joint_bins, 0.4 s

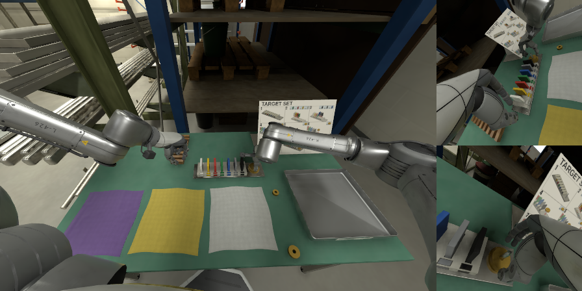R joints 68 43 -75 101 -141 74 -98, 626 -87 58, 2 -1 -100, 100 -5 2, 56, tips 13 14 134, 26 86 135, 7 86 135, -11 43 71. L joints 116 84 -147 144 18 -28 87, 471 227 201, 0 -1 -100, -83 56 0, 7, tips 16 -34 134, 17 -68 135, 7 -47 80, -11 -43 71. Torso joints 732. Base. Head 10 44. Camera 137 16 634, 71 13 -70, 18 -98 0

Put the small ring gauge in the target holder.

138 140 134 146 142 140 129 137 128 128 128 128 128 128 128 128 128 128 128 128 128 128 128 128 128 128 128 16 128 128 128 128 128 128 128 128 128 128 128 128 128 128 128 128 128 128
